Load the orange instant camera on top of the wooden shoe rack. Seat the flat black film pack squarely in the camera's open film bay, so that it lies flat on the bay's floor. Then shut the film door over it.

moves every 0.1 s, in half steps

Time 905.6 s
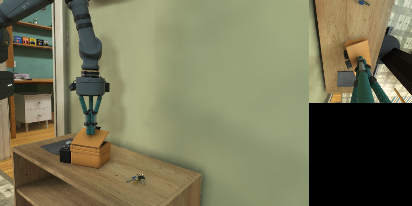C508 R447556445500600499525499403002e425427439

R502534509
R501526504
R502518502
R502512500
hold
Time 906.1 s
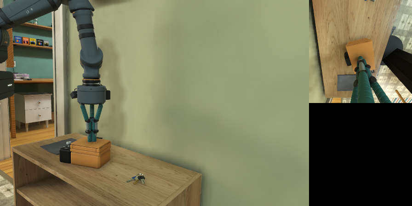C508 R447562447500600499525499403002e429432441

R500504498
hold
hold
R498490498
R498470498500500500540
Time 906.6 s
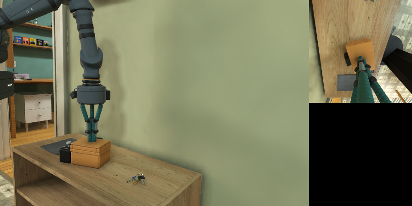C508 R447561447500600500525500403002e428432441

R495440493500500500540
R492416488500500500540
R484404479500500502540
R476402469500500502540
R468406457500500502540
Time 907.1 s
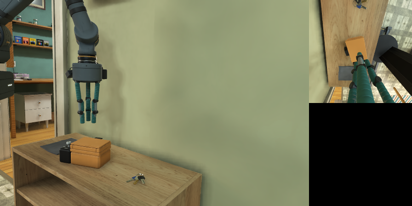C508 R445542443501600500525500403029e414415434

R461416448500500502540
R460434445498500502540
R463452450498500502540
R472470464497500504540e452492485
R482484476497500504540
